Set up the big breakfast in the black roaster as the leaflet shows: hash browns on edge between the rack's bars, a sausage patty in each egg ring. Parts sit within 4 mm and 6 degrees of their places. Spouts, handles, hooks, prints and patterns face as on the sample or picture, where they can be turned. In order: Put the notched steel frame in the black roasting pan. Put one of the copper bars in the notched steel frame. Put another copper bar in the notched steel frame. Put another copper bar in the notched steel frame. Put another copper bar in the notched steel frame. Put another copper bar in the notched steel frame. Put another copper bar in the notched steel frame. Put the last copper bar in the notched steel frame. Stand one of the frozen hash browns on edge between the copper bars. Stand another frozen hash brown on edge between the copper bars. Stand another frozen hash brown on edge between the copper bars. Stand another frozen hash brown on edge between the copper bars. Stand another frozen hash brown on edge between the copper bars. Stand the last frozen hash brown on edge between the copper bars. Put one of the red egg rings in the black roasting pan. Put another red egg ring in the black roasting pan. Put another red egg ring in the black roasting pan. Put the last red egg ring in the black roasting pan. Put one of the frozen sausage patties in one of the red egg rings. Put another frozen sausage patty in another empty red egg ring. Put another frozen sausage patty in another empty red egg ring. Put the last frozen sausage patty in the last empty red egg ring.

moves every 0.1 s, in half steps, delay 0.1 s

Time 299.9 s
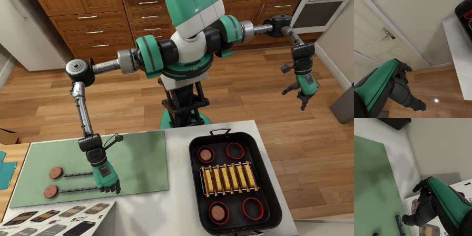C559 R427688281479595477565496424045t515506624i515588625m506543574r490540566l479539559e391631387 L633662371500600500446500584063t515507624i515400626m506457574r490459566l479461559e633635474

R385512524504514496500
R385512524503514497500
R387512522503514497500
R387510522503514497500
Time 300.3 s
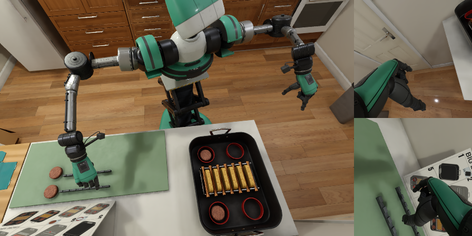C559 R404690285480596481557496418045t515506624i515588625m506543574r490540566l479539559e389629395 L633662371500600500446500584063t515507624i515400626m506457574r490459566l479461559e633635474

R388512524504514496500
R388512524503514497500
R387512522503514497500
R387512522503514497500
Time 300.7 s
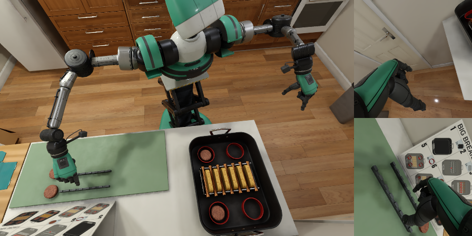C559 R381693290481597485549496413045t515506624i515588625m506543574r490540566l479539559e388629398 L633662371500600500446500584063t515507624i515400626m506457574r490459566l479461559e633635474

R392512522503514497500
R398510522503514497500
R415508518503512497500
R438506512501508499500
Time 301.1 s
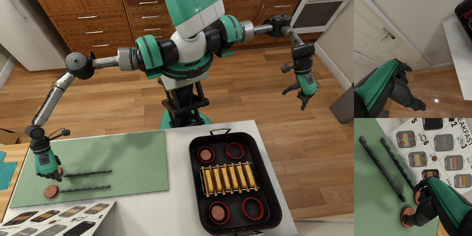C559 R359695295482598489540497409045t515506624i515588625m506543574r490540566l479539559e389632395 L633662371500600500446500584063t515507624i515400626m506457574r490459566l479461559e633635474

R464504508
R483500504
hold
hold
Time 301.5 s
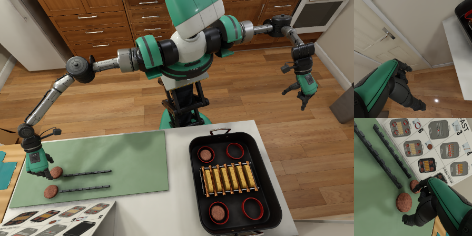C559 R350696296483598490537497407045t515506624i515588625m506543574r490540566l479539559e390633392 L633662371500600500446500584063t515507624i515400626m506457574r490459566l479461559e633635474

R500500500
R500502500
R501506496
R502510494
R501516493
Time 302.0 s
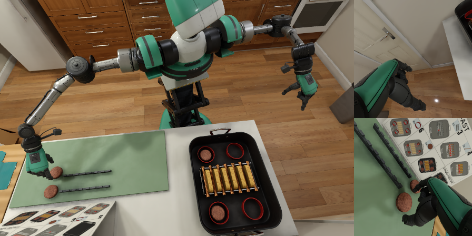C559 R350697296482598490537497407045t515506624i515588625m506543574r490540566l479539559e390634392 L633662371500600500446500584063t515507624i515400626m506457574r490459566l479461559e633635474

R501520496
R500522497
R500522500
R500520500
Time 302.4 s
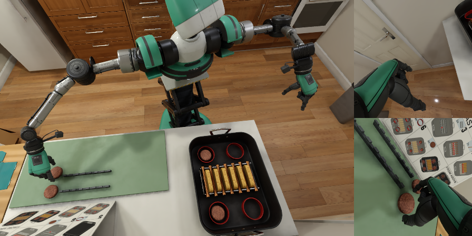C559 R350701295483598490537497407045t515506624i515588625m506543574r490540566l479539559e390635390 L633662371500600500446500584063t515507624i515400626m506457574r490459566l479461559e633635474

R501514501
R500508500
hold
R500500500
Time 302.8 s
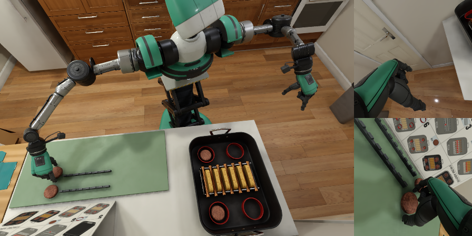C559 R350704295482598490537497407045t515506624i515588625m506543574r490540566l479539559e391635389 L633662371500600500446500584063t515507624i515400626m506457574r490459566l479461559e633635474

Rt500504500i500497500
Rt500506500i500495500
Rt500506500i500495500
Rt500505500i500495500
Rt500504500i500495500
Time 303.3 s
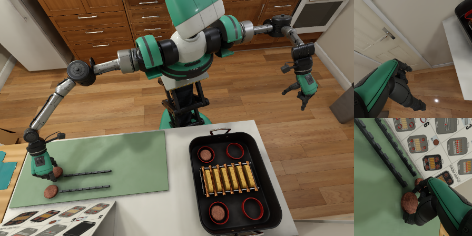C559 R350704295482598490537497407038t515511624i515583625m506543574r490540566l479539559e391635389 L633662371500600500446500584063t515507624i515400626m506457574r490459566l479461559e633635474

Rt500500501i500499500
Rt500504500i500495500m500500498r500500499l500500499
Rm500500497r500500497l500500497
Rt500505500m500500497
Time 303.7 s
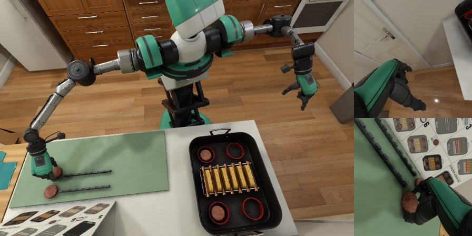C559 R350704295482598490537497407036t515512625i515581625m506543573r490540565l479539559e391635389 L633662371500600500446500584063t515507624i515400626m506457574r490459566l479461559e633635474

Rt500506500i500495500m500500497r500500497l500500498
Rm500500497l500501498
Rm500500497r500501498
hold
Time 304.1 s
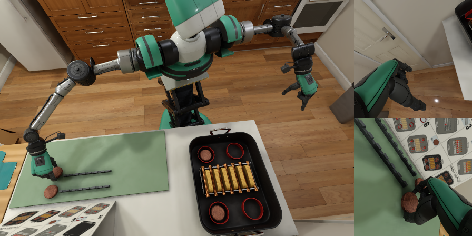C559 R350704295482598490537497407035t515512625i515581626m506543568r490540561l478540555e391635389 L633662371500600500446500584063t515507624i515400626m506457574r490459566l479461559e633635474

hold
R500484500
R503468500
R510448501499500501500
R521438503
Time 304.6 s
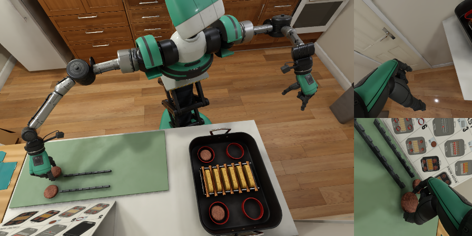C559 R351700295482598490537497407035t515513625i515581626m506543567r490541561l478540555e390635390 L633662371500600500446500584063t515507624i515400626m506457574r490459566l479461559e633635474

R546434506500496500500
R573440508500494500500
R598454513500490500500
R611466516500486500500e495476551
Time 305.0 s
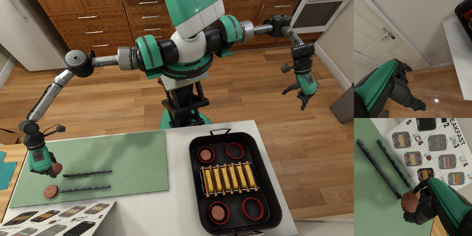C559 R361688296482598489540497408035t515513625i515581626m506543567r490541561l478540555e388630398 L633662371500600500446500584063t515507624i515400626m506457574r490459566l479461559e633635474

R617480516501482499500e497486540
R620488516501478499500e499488531
R621494514501474499500
R620496516501472499500
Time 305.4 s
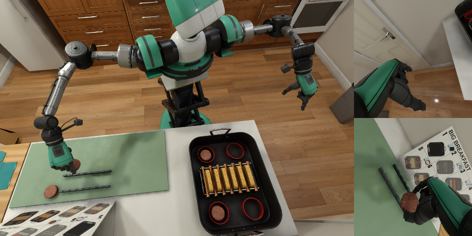C559 R385684300483598487551498414035t515513625i515581626m506543567r490541561l478540555e387625407 L633662371500600500446500584063t515507624i515400626m506457574r490459566l479461559e633634474

R620494516500470497500
R620496516500470497500
R620496516500470497500
R620496516501470499500
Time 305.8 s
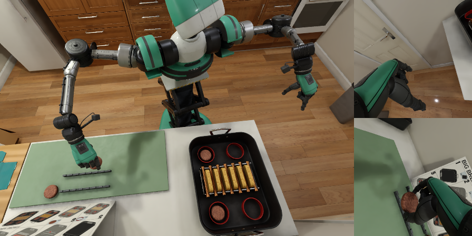C559 R409683303486598484568497426035t515513625i515581626m506543567r490541561l478540555e388624409 L633662371500600500446500584063t515507624i515400626m506457574r490459566l479461559e633635474

R620496516501470499500
R620496516500470500500
R619496517500470500500
R619496517500470500500
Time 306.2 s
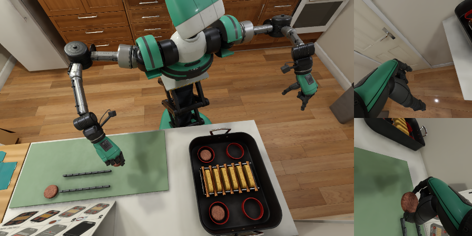C559 R433682306489598481581498442035t515513625i515581626m506543567r490541561l478540555e388624405 L633662371500600500446500584063t515507624i515400626m506457574r490459566l479461559e633635474

R617496516501470499500
R618496514501470499500
R618494514500470497500
R620494516499470499500
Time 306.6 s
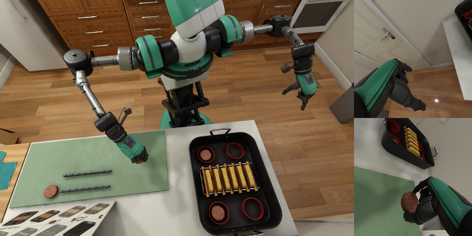C559 R458682309493598480592498460035t515513625i515581626m506543567r490541561l478540555e389627396 L633662371500600500446500584063t515507624i515400626m506457574r490459566l479461559e633635474

R620496516499470499500
R617496516500470500500
R617496516500470500500
R618494514500470500500
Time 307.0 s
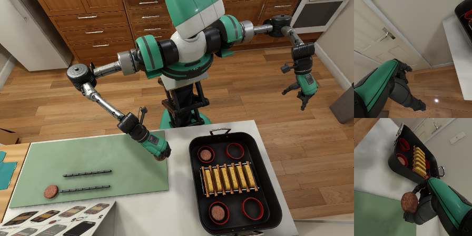C559 R482681312498598479598498480035t515513625i515581626m506543567r490541561l478540555e394634381 L633662371500600500446500584063t515507624i515400626m506457574r490459566l479461559e633635474

R618494514501472499500e559538416
R618494514500472497500e566530420
R618494514499470499500
R619496517499470499500
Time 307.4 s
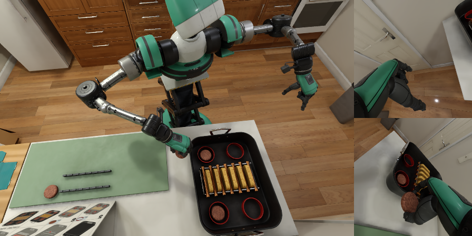C559 R506680315503598479600498500035t515513625i515581626m506543567r490541561l478540555e405642364 L633662371500600500446500584063t515507624i515400626m506457574r490459566l479461559e633634474

R618496514499470499500
R618496514500470500500
R618496514500470500500
R618494514499470499500
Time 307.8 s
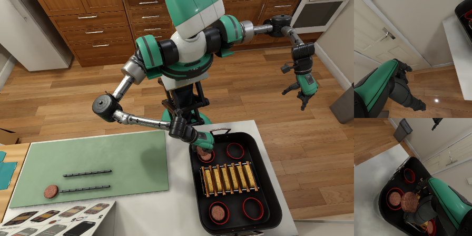C559 R530679319506598480598498522035t515513625i515581626m506543567r490541561l478540555e424648350 L633662371500600500446500584063t515507624i515400626m506457574r490459566l479461559e633635474

R617500516499472499500e610506464
R617508516499472499500e613502472
R613520515499472499500e612506482
R604534512499472499500e606514492
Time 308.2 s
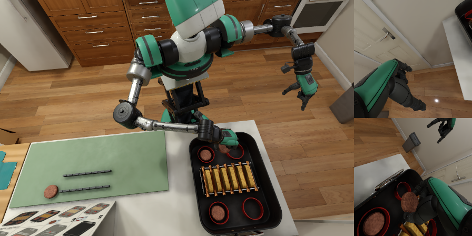C559 R554680322510598482591498541035t515513625i515581626m506543567r490541561l478540555e447649342 L633662371500600500446500584063t515507624i515400626m506457574r490459566l479461559e633634474

R583550509500474497500e588520500
R558560506500478497500
R531560504499482499500
R513546503499488499500
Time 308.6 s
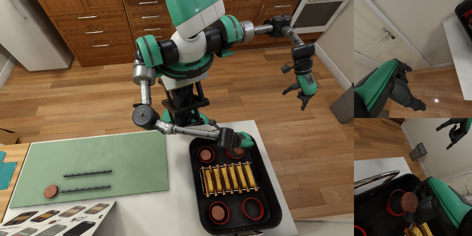C559 R570690324514598484583498556035t515513625i515581626m506543567r490541561l478540555e465653342 L633662371500600500446500584063t515507624i515400626m506457574r490459566l479461559e633635474

R501526501500494500500
hold
hold
hold
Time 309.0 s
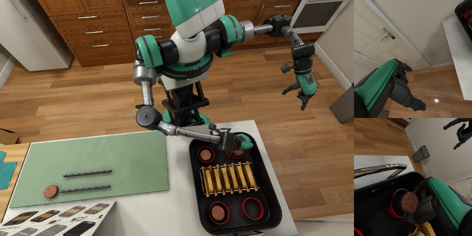C559 R571695324514598484580498560035t515513625i515581626m506543567r490541561l478540555e468656343 L633662371500600500446500584063t515507624i515400626m506457574r490459566l479461559e633635474

R500502503499500501500
R500506506498498506500
R500512506496498507500
R499514504498500506500
R500516503499500504500
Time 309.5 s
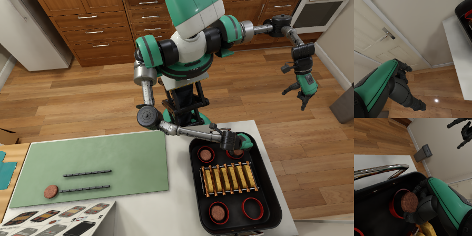C559 R571697325511598483580502560035t515513625i515581626m506543567r490541561l478540555e469655343 L633662371500600500446500584063t515507624i515400626m506457574r490459566l479461559e633635474

R500514503t500504500i501496500r500501499l500500499
R500510500t500501500i500499500r500500499l500500499
R500504500t500499500i500501500r500499500l500500501
Rt500499500i500501500r500500501l500500501
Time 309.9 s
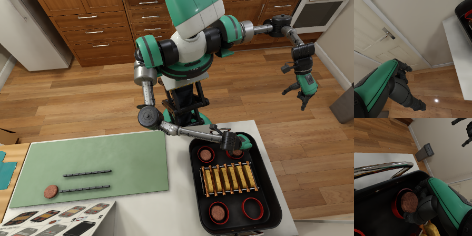C559 R571700325509598482580503560036t515512625i515582626m506543567r491541560l478540554e470656343 L633662371500600500446500584063t515507624i515400626m506457574r490459566l479461559e633635474

Rt500498500i500502500
Rt500497500i500503500
Ri500502500m500500503r500500502l500500501
Rm500500505r500499503l501499503
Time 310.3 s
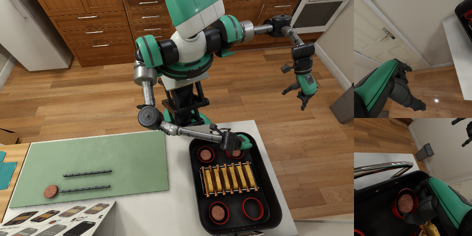C559 R571700325510598483580503560040t515509625i515585626m506543568r491541561l478540555e470656343 L633662371500600500446500584063t515507624i515400626m506457574r490459566l479461559e633635474

Rm500500505r500499503
Rm500500503l501499503
Rm500500502r499500502
Rl500500501
Rr500500501
hold
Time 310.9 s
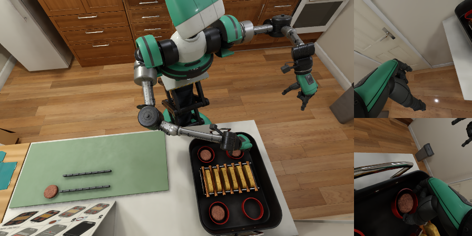C559 R571700325510598482580503560041t515508625i515585626m506543574r490540566l479539560e470656343 L633662371500600500446500584063t515507624i515400626m506457574r490459566l479461559e633635474

R500490500t500498500i500503500
R500476500
R496454499
R486434498500502500500
R468424493500504500500e470464489
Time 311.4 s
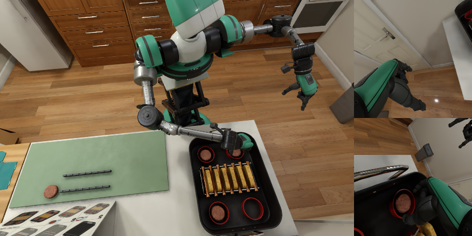C559 R571695325510598483580503560044t515507625i515588626m506543574r490540566l479539560e470655343 L633662371500600500446500584063t515507624i515400626m506457574r490459566l479461559e633635474

R448424489500506500500
R425436485499510501500
R405454480497514500500
R391472475497518500500
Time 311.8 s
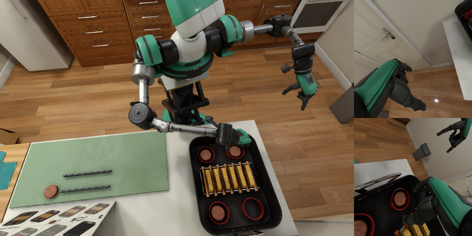C559 R561681323509598481582503557044t515507625i515588626m506543574r490540566l479539560e461648341 L633662371500600500446500584063t515507624i515400626m506457574r490459566l479461559e633634474

R387488474497520500500
R385500476499524501500e392494525
R385508476497526503500e390492533
R385508476496528502500e395490540
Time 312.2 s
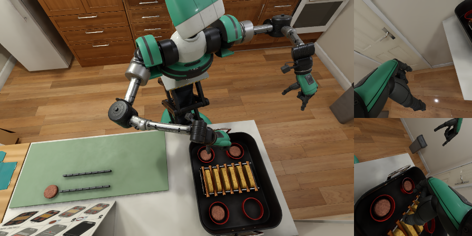C559 R539677318506597478589504545044t515507625i515588626m506543574r490540566l479539560e440648344 L633662371500600500446500584063t515507624i515400626m506457574r490459566l479461559e633634474

R385510476496528502500e402490547
R385508476496530502500
R385508476496530502500
R385510476496528502500
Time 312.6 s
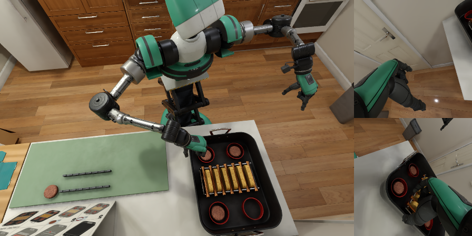C559 R515679312501597474597506526044t515507625i515588626m506543574r490540566l479539560e419645353 L633662371500600500446500584063t515507624i515400626m506457574r490459566l479461559e633635474

R385510476496528502500
R385508476496528502500
R385510476497530500500
R388508475494530500500
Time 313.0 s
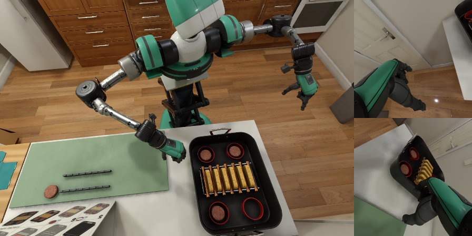C559 R492681307495596472600507505044t515507625i515588626m506543574r490540566l479539560e404641366 L633662371500600500446500584063t515507624i515400626m506457574r490459566l479461559e633635474

R388508475496530502500
R387508474496528502500
R387510474496528502500
R385510476494530500500
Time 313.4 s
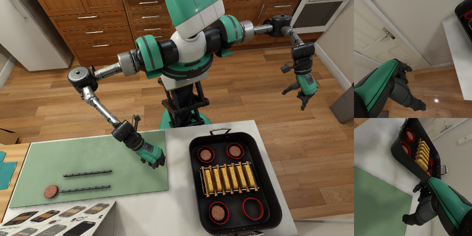C559 R469683302489595470599506485044t515507625i515588626m506543574r490540566l479539560e394635380 L633662371500600500446500584063t515507624i515400626m506457574r490459566l479461559e633635474

R387508474494530500500
R387510474496530502500e486484543
R387510474496528502500e489490536
R387508474496528502500e492492530
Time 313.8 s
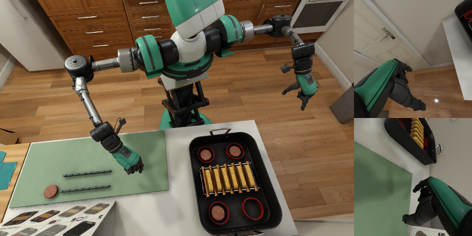C559 R445685297483594470593506464044t515507625i515588626m506543574r490540566l479539560e390629390 L633662371500600500446500584063t515507624i515400626m506457574r490459566l479461559e633635474

R385508473494530500500
R385508473494530500500
R385510476496530502500
R387510474496528502500
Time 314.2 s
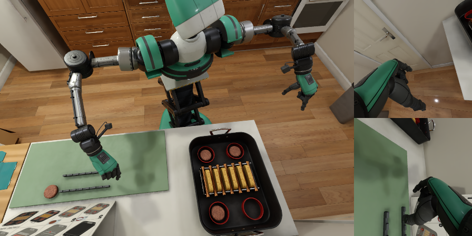C559 R422686291477593471584504446044t515507625i515588626m506543574r490540566l479539560e389628395 L633662371500600500446500584063t515507624i515400626m506457574r490459566l479461559e633635474

R387510474496528502500
R385508473494530500500
R387508474493530502500
R387508474493530502500
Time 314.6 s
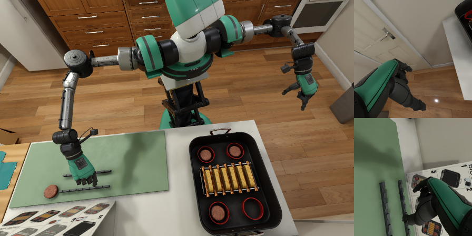C559 R399689286471592474572503430044t515507625i515588626m506543574r490540566l479539560e389628396 L633662371500600500446500584063t515507624i515400626m506457574r490459566l479461559e633635474

R387510474496528502500
R386510471496530502500
R386514471496530502500
R394518475495528503500
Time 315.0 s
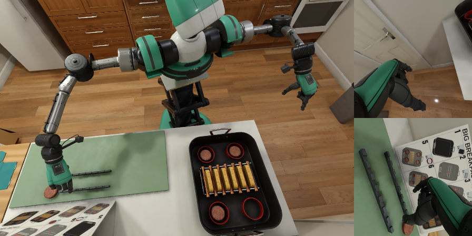C559 R375690280466591478556500417044t515507625i515588626m506543574r490540566l479539560e390630391 L633662371500600500446500584063t515507624i515400626m506457574r490459566l479461559e633635474

R405520477496524502500
R427522483496520502500
R452524487496514502500
R476520494497508503500
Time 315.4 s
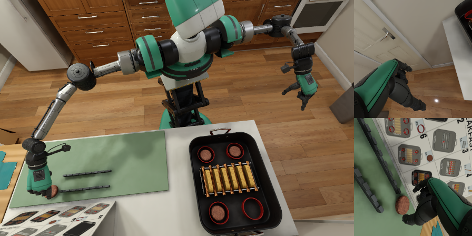C559 R356694276462591481540498409044t515507625i515588626m506543574r490540566l479539560e393635382 L633662371500600500446500584063t515507624i515400626m506457574r490459566l479461559e633635474

R491510498499504501500
hold
R501500499
R501500499
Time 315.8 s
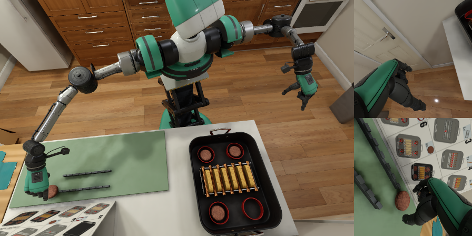C559 R353697275461590482537497407044t515506625i515588626m506543574r490540566l479539560e394637380 L633662371500600500446500584063t515507624i515400626m506457574r490459566l479461559e633635474

hold
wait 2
R501504499
R504508496
R504516496
